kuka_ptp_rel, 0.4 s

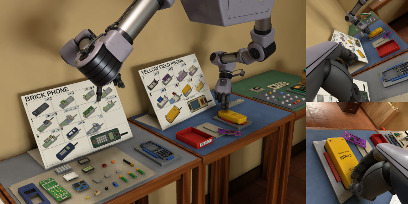R joints 5 20 68 48 -99 -132, 303 -371 57, 0 -1 -100, -55 84 -1, 9, tips 14 34 124, 21 58 125, 5 59 125, -12 42 56, -28 40 51. L joints -18 53 125 90 -68 -58, 320 281 293, 0 -17 -98, -18 97 -17, 96, tips 15 12 123, 26 -105 124, 5 -106 125, -16 -106 122, -40 -102 103. Torso joints 736. Base. Camera -834 987 767, 73 -58 -36, -63 -78 -3

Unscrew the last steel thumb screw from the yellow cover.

R: PTP_REL {A1 -15.99, A2 7.95, A3 14.48, A4 18.00, A5 31.55, A6 41.73}
R: GRIP(17.1)
R: SET_thumb({thumb_x -0.2, thumb_y -4.9, thumb_z 0.3})
R: SET_index({index_x 0.2, index_y 5.5, index_z 0.0})
R: SET_middle({middle_x 0.0, middle_y 5.1, middle_z 0.3})
